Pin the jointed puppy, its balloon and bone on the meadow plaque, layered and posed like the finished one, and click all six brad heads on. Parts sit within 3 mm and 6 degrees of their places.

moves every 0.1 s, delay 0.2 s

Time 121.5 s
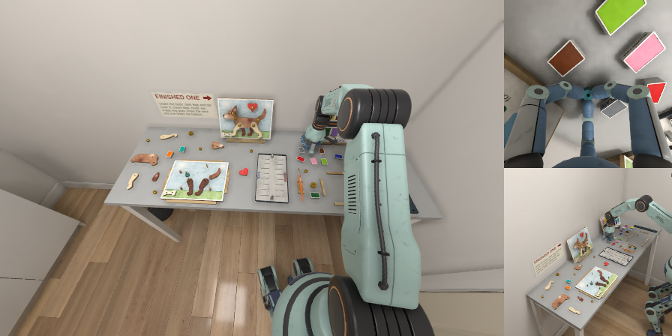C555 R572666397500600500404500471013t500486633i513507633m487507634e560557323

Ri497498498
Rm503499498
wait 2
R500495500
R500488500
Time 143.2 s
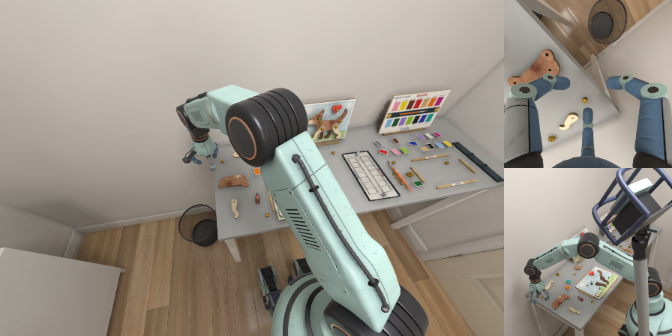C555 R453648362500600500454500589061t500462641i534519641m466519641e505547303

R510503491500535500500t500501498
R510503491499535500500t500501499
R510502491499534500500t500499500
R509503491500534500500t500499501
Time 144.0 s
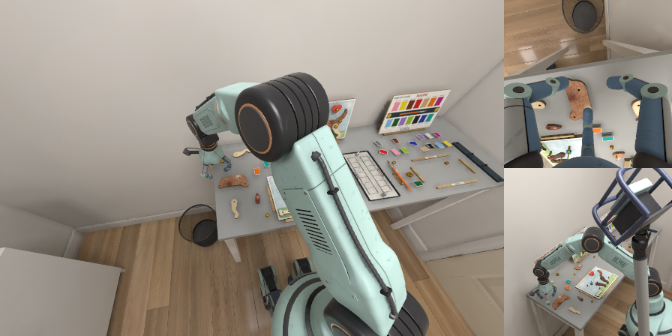C555 R461651354500600500554500584062t500461641i534519641m466519641e510540300

R510503491500535500500
R509503491500534500500
R510503490500529500500
R511504490500523500500
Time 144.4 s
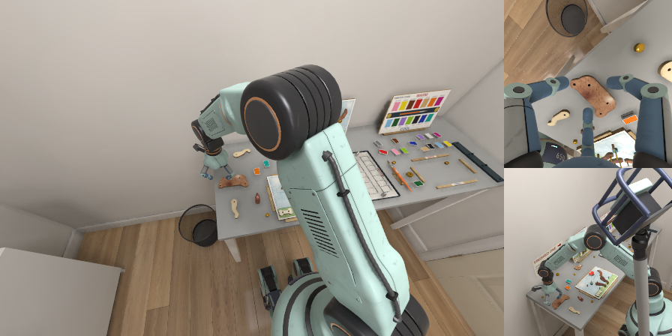C555 R465652350500600500589500546062t500461641i534519641m466519641e512537298

R508502494499513499500
R503500498
R500500500500500500500
hold
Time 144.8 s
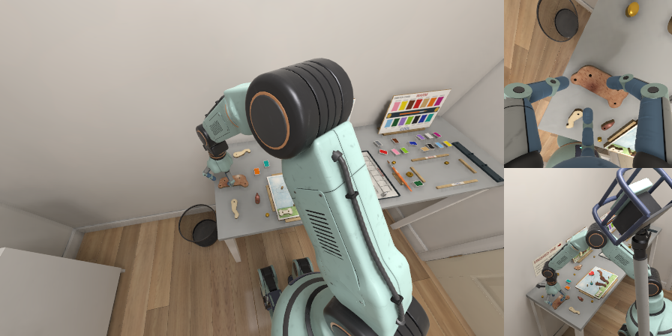C555 R469653347500600500598500519062t500461641i534519641m466519641e514534297

R500500500500500500500
R500502500
R499510502
R499518504
R499521503
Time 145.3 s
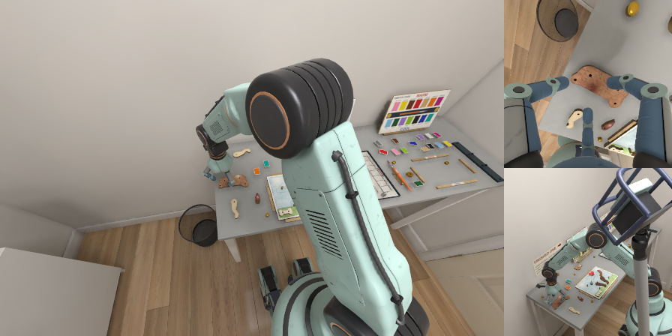C555 R469654347500600500598500519062t500461641i534519641m466519641e514534297

R500520502
R500516501
R500510500
R500505500
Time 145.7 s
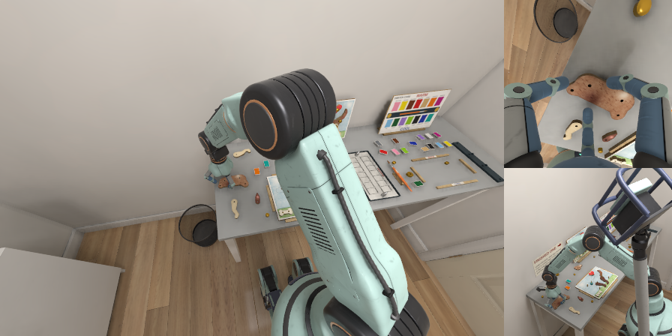C555 R469662348500600500598500519062t500461641i534519641m466519641e511539300

hold
hold
Rt500504496i496498494m504498494
Rt500505494
Ri496498494m504498494
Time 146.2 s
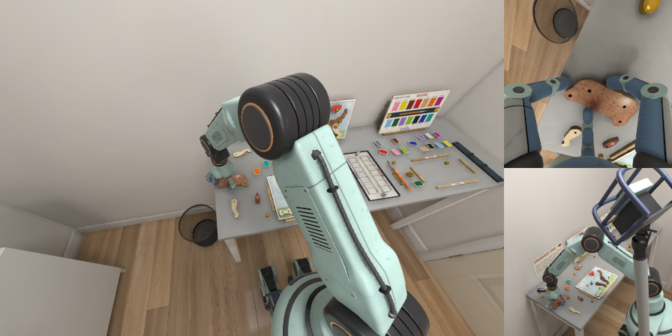C555 R469665348500600500598500519062t500461641i534519641m466519641e510541301

Rt500502497i496498496m500500501
Ri495497497m499501502
Rt500501499i499500500
Rt500501503i497499500m504498498
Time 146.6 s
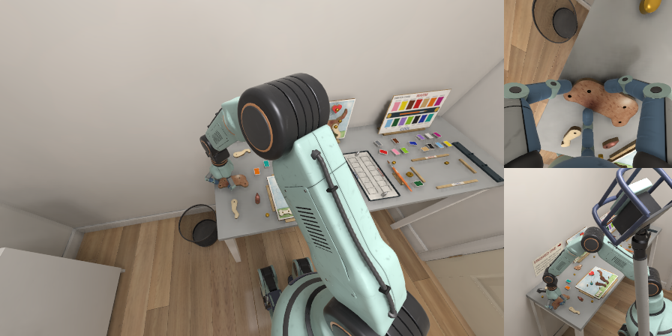C555 R469665348500600500598500519053t500466635i530517635m469517635e510541301

Rt500499504i497499499m506497497
Rt500499503i496498497m507497496
Rt500501500
Rt500501499
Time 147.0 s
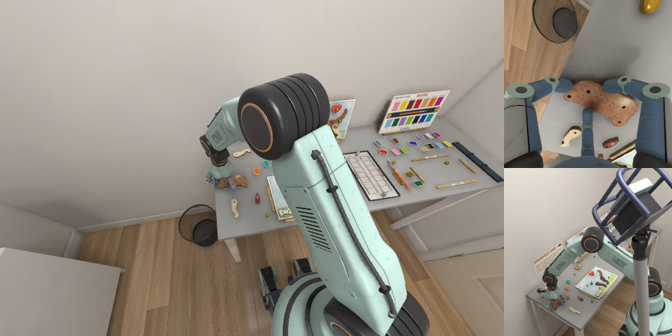C555 R469665348500600500598500519052t500466637i529516634m469517636e510541301

hold
hold
hold
R500499500
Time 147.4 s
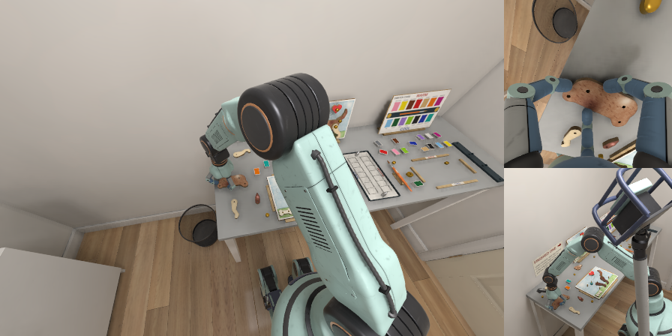C555 R469665348500600500598500519052t500466638i530515633m470516635e510541301

R500498500
R500497500
R500497500
R500496500
R500494500
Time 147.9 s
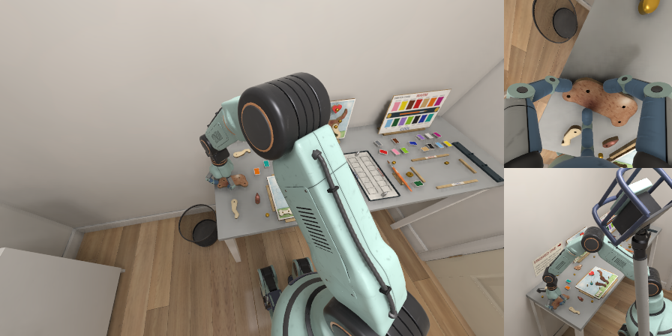C555 R469664348500600500598500519052t500466638i530515633m470516635e511540301

R500494500
R499496500
hold
R500499500i494499498
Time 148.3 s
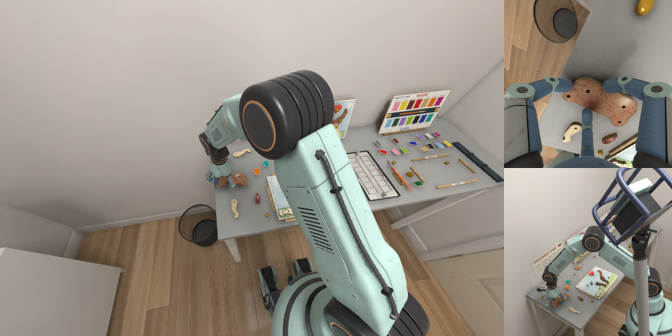C555 R469662348500600500598500519052t500466638i530515633m470516635e511539300

hold
hold
R500495500
R500488500
R502479499
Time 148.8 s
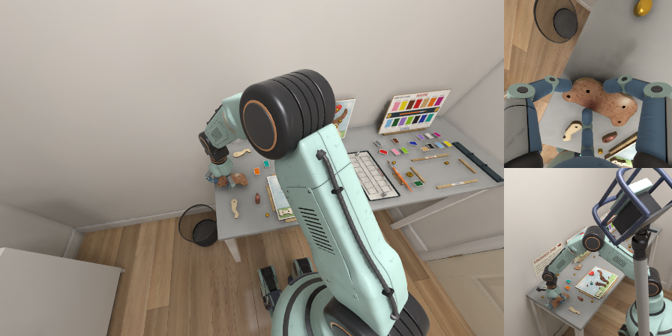C555 R469661348500600500598500519052t500466638i530515633m469516635e511539300

R505473499500497500500
R514475498500490500500
R523482496500482500500
R528490495500475500500
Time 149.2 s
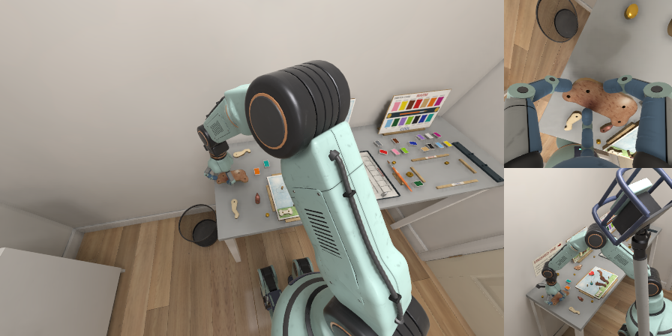C555 R470653348500600500598500521052t500466638i530515633m469516635e514534297

R530496495500469499500
R531500495500466499500
R530500496499466500500
R529500496499467500500
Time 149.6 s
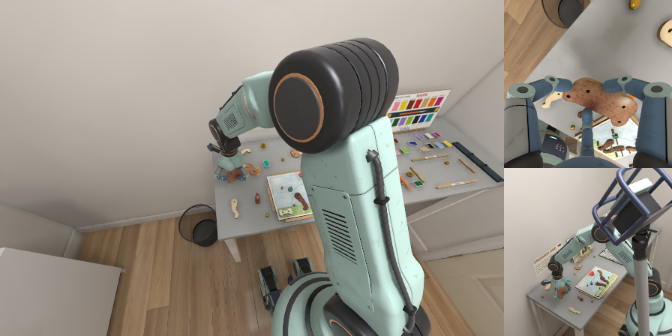C555 R481648346500600501584500554052t500466638i530515633m469516635e521527293

R530500495500466499500m506499497
R530500495500466499500
R530500495500466500500
R530500496500467500500
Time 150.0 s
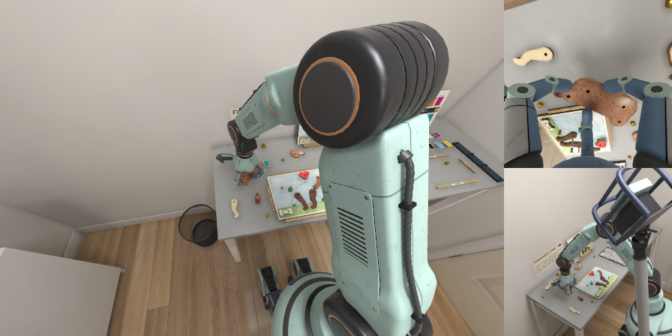C555 R494648344500600500547500588052t500466638i530515633m469516635e528524291

R530500495500467499500
R530500495500466499500
R531500495500465499500
R530499496500466500500
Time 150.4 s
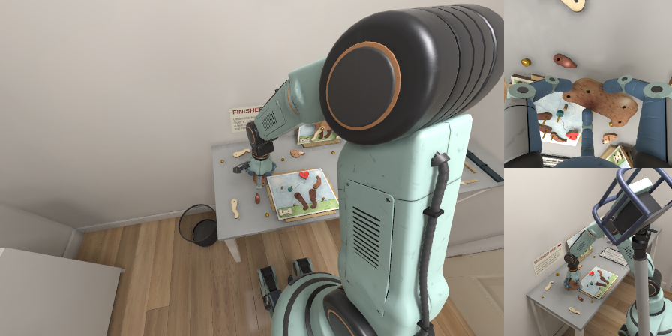C555 R507648342500600500498500600052t500466637i530515633m469516635e533520289

R530500495500466500500
R530500495500466499500
R529500495500466499500i494500498
R530500495500466499500
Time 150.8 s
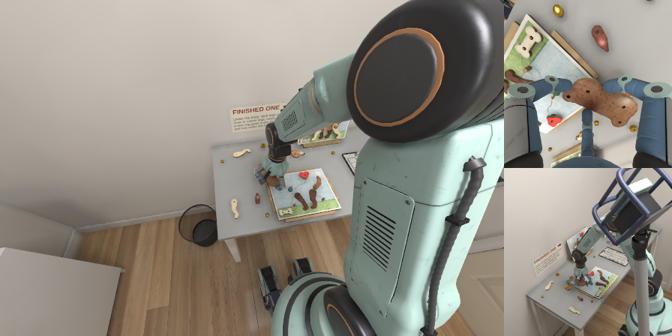C555 R519648340499600500454499589052t500466637i530515633m469516635e539518286

R530500495500466499500
R530500495499466500500
R530500496499466500500i494499498
R530500496500466499500
